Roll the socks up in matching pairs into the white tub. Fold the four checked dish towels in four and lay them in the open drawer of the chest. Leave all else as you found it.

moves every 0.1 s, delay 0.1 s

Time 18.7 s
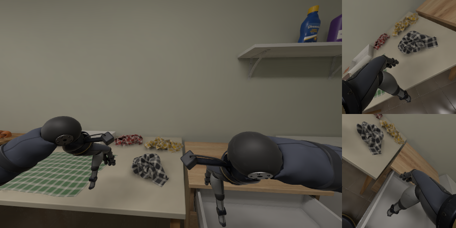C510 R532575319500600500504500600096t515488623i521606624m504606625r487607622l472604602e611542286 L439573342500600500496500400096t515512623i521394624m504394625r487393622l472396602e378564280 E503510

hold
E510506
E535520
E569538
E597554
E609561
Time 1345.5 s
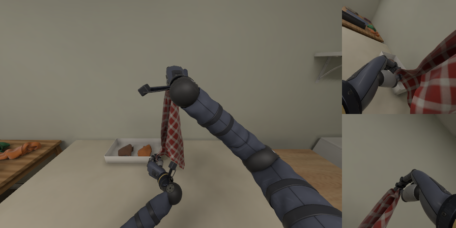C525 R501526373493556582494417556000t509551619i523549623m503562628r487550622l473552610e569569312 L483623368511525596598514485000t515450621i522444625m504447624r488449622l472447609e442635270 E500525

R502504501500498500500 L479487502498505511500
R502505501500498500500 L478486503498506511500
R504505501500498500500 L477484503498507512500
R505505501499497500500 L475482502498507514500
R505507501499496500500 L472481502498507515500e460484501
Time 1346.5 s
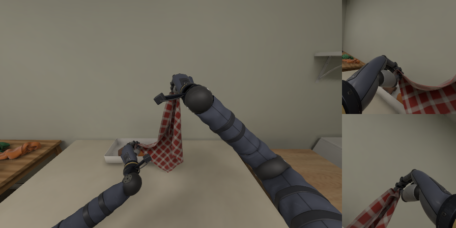C525 R505535375482559578486420558000t509551619i523549623m503562628r487550622l473552610e580578309 L453604371518541589571557459000t515449620i522444625m504446624r488449622l472447609e398617270 E500525

R509522504499494500500 L467476505497508516500e460464492
R509523504499495500500 L469478505497508516500
R508523503498495500500 L471478506498508515500
R507523503498495499500 L473479505498507515500
R506524503498496499500 L474481504498507514500
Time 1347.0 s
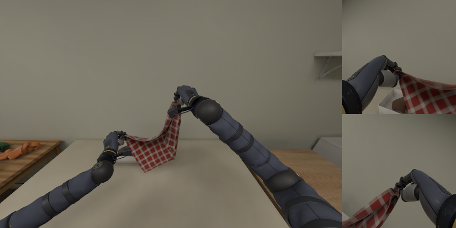C525 R510547377475562574480421558000t509551619i523549623m503562628r487550622l473552610e588587304 L436593374517551584544572447000t515449620i522444625m504446624r488449622l472447609e380599265 E500525

R506524502498496499500 L477482504498507514500
R505524502498496499500e514510490 L479483504498507513500
R505524502498497499500e513510490 L481485503498506512500
R505523502498497500500e510510491 L482486503498505511500
R505522502499497500500e509510491 L484486503498505510500
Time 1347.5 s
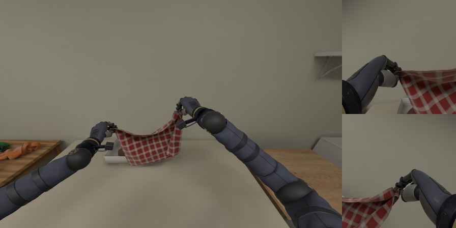C525 R512559378471564571475424559000t509551619i523549623m503562628r487550622l473552610e593591300 L425585376514558580521578440000t515449620i522444625m504446624r488449622l472447609e373587260 E500525

R504521502499497499500e508509491 L485487503498505510500m501509496
R504521501499498499500e507508492 L487489502499505509500
R504520501499498500500 L488490502499504509500
R503520501499498500500 L489490502498504508500
R503517502499498500500 L490491502499504507500
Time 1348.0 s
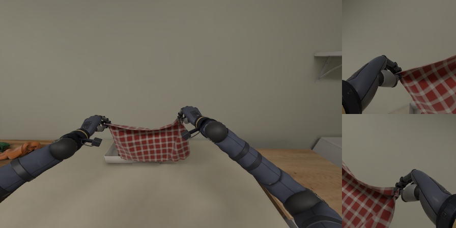C525 R514571379468566568471425560000t509551619i523549623m503562628r487550622l473552610e598596295 L417578377510563577501578437000t515449620i522444625m504446624r488449622l472447609e369577257 E500525

R502511501 L494495501500503505500
L498498500
hold
hold
hold
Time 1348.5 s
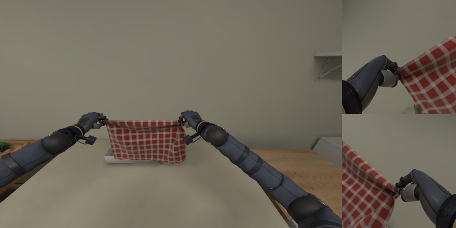C525 R515576379467567567470425560000t509551619i523549623m503562628r487550622l473552610e599598293 L414576378509564576493577436000t515449620i522444625m504446624r488449622l472447609e368574256 E500525

E501501
E507516
E517542
E527567
E530575
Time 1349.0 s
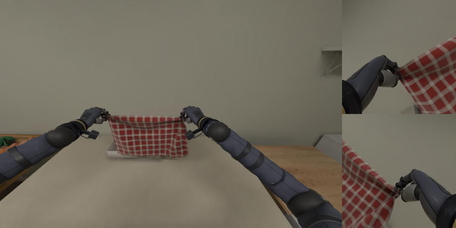C529 R519574379469567568472425560000t509551619i523549623m503562628r487550622l473552610e601597291 L418574380511564576491577437000t515449620i522444625m504446624r488449622l472447609e369572260 E501529

E524560
hold
hold
hold
hold
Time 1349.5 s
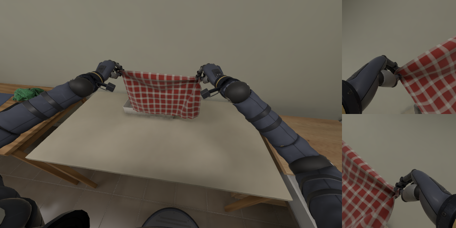C545 R536568378477567571479425563000t509551619i523549623m503562628r487550622l473552610e607590281 L437568391519564574484577438000t515449620i522444625m504446624r488449622l472447609e374566277 E508545

hold
hold
hold
hold
hold
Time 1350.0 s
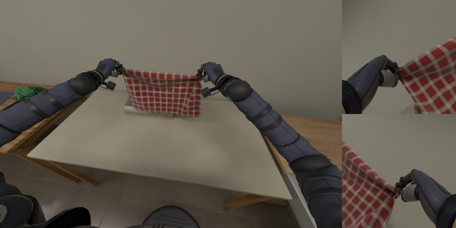C545 R536567378477567571479425563000t509551619i523549623m503562628r487550622l473552610e607590281 L437568391519564574484577438000t515449620i522444625m504446624r488449622l472447609e374566277 E508545

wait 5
R501509502 L500508503
R501518504499500499500 L500517506499500500500
R501521505 L501521506
R501520504 L500520505
R501521503 L500520503
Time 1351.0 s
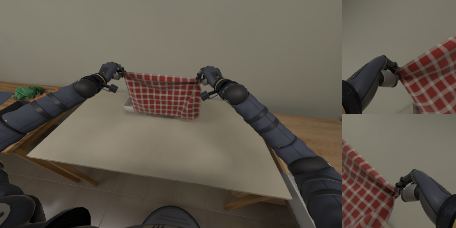C545 R537575379477568570478426564000t509551619i523549623m503562628r487550622l473552610e607594279 L437575393519565574484576437000t515449620i522444625m504446624r488449622l472447609e375570278 E508545

R501520501499499500500 L500520502
R501519500 L500520501e502508500
R501520500 L500520500
R500520497499500500500 L500520496
R499520492498500500500 L499519492499499500500
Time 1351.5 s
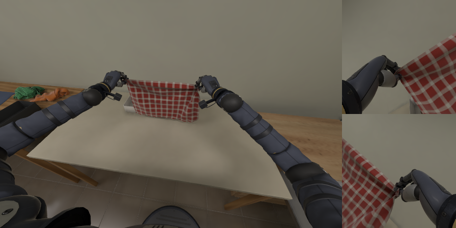C545 R537585380477568569478427564000t509551619i523549623m503562628r487550622l473552610e606598277 L437585394519565574484576437000t515449620i522444625m504446624r488449622l472447609e376574278 E508545

R498518484498500499500 L497518484498499501500
R497519478498500499500e504510485 L496519477498500501500
R496519475498500499500e504510484 L496519475498500501500
R496520475498500499500e503512483 L496519475497500501500
R496520475498500499500e503512482 L496520475
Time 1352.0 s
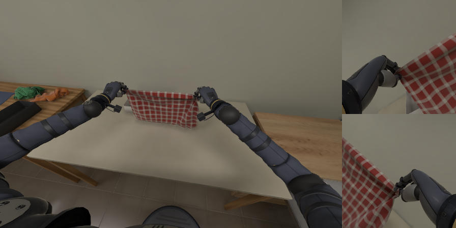C545 R536596371477571567477430567000t509552619i523549623m503562628r487550622l473552610e608604270 L436595385518567572484574435000t515449620i522444625m504446624r488449622l472447609e374576271 E508545

R495520474497500500500e502512481 L495520474498500500500
R495520473497500499500e502512480 L495521473497500501500
R496521472498500499500e502512479 L495521472497500501500
R496523472498500499500e501512478 L496523472497500501500
R495525472498500499500e500512477 L496525472
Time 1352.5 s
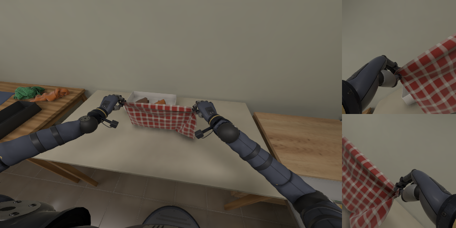C545 R533607357479574564476433570000t509552619i523549623m503562628r487550622l473552610e609611259 L433607371517570569483571432000t515449620i522444625m504446624r488449622l472447609e369572262 E508545

R495526473497500499500 L495525473498501501500
R495527473 L495526474497501501500
R496527474498500499500 L496527474497500500500
R496527474498500499500 L496528473498500500500
R496527474497500499500 L495528474498500501500
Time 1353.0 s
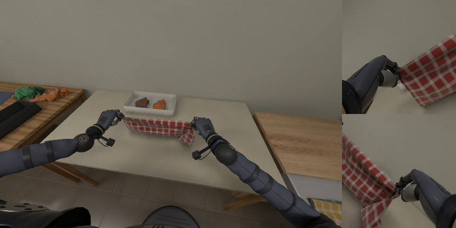C545 R531621342480577561475436573000t509552619i523549623m503562628r487550622l473552610e608617245 L431621356517573566482568429000t515449620i522444625m504446624r488449622l472447609e367567256 E508545

R495527474 L495527474497500501500
R495526475498500499500 L496526475497500501500
R496526475498500500500 L496526475
R496525476498500500500e497504476 L496525476498500501500
R496524477497500499500 L496524476497500501500
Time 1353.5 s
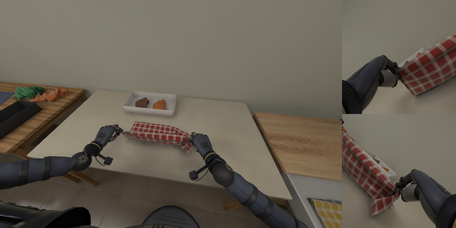C545 R528637326481580557474439575000t509552619i523549623m503562628r487550622l473552610e606622227 L428637340516576563481565426000t515449620i522444625m504446624r488449622l472447609e366566254 E508545

R497523478 L496523477
R496523478498500499500 L496522479498500500500
R496521478498500499500 L496521479498500500500
R497520479498500499500 L497520480498500501500
R497519481 L497519480498500501500
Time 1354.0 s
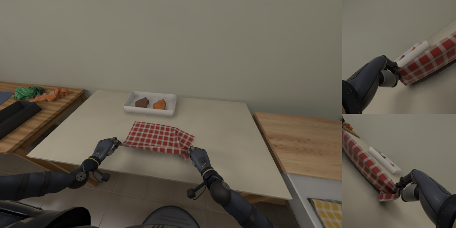C545 R527648315482582555473443577000t509552619i523549623m503562628r487550622l473552610e603623217 L426648329516578560481562424000t515449620i522444625m504445624r488449622l472447609e366568252 E508545

R497517482498500500500 L497517481498500500500
R497515482 L497515481498500500500t505475484
R497514482498500499500 L497514482498500501500
R497513482498500499500e496498486 L497513483498500501500
R497512483498500499500e497497487 L497512484498500501500
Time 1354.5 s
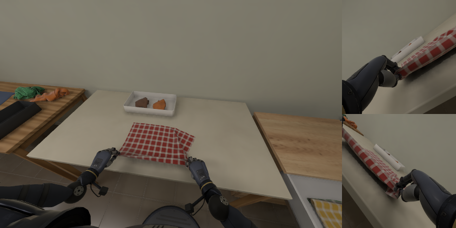C545 R525658304483584552473446579000t509552619i523549623m503562628r487550622l473552610e599623205 L425658318515581557480559422000t515449620i522444625m504445624r488449622l472447609e367572250 E508545

R497512483e496498486 L497511484498500501500
R497511484498500500500e495498486 L497510484498500500500
R497510484e495498486 L497510484498500500500
R498508485498500499500 L498509484
R499505490 L499505490499500501500
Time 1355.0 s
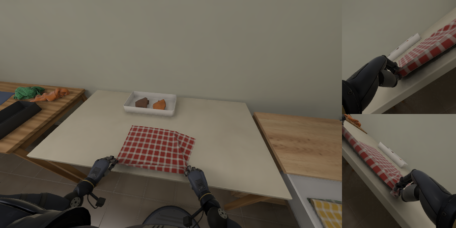C545 R523663296483585549472448581000t509552619i523549623m503562628r487550622l473552610e597622199 L423663310514583554480556420000t515449620i522444625m504445624r488449622l472447609e367573248 E508545

hold
hold
hold
E500505
R500500500 L500500500 E500522
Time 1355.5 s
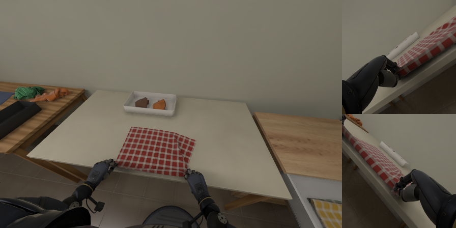C545 R523665293484586548472449581000t509552619i523549623m503562628r487550622l473552610e597622197 L423664307514583554479555419000t515449620i522444625m504445624r488449622l472447609e367573248 E508545

E500544
E500554
E500543
hold
hold
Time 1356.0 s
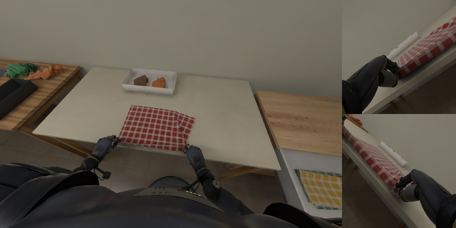C556 R523661296484586548472449581000t509552619i523549623m503562628r487550622l473552610e597618200 L423660310514583554479555419000t515449620i522444625m504445624r488449622l472447609e367569250 E508556

hold
hold
hold
hold
R500500500499497500500 L500500499502500499500
R501500500498493499500 L499500499503500499500
